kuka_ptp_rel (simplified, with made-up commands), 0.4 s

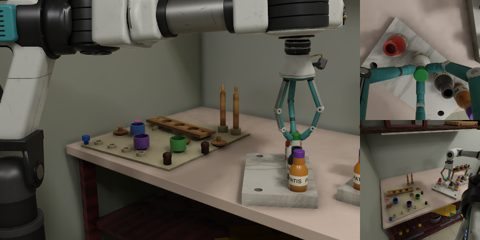R joints 79 113 -83 100 -87 84 -19, 264 -620 113, 1 -1 -100, -99 -11 -1, 18, tips 0 -14 197, 14 8 198, -13 9 198. Torso joints 370. Base. Camera -901 -482 467, 96 12 -26, 12 -99 -3

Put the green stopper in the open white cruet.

PTP_REL {A1 -0.05, A2 0.21, A3 0.26, A4 0.57, A5 -0.06, A6 0.13, A7 0.39}
GRIP(22.7)
SET_thumb({thumb_x 0.0, thumb_y -15.2, thumb_z 4.2})
SET_index({index_x 19.7, index_y 11.5, index_z 6.4})
SET_middle({middle_x -18.6, middle_y 12.1, middle_z 6.4})
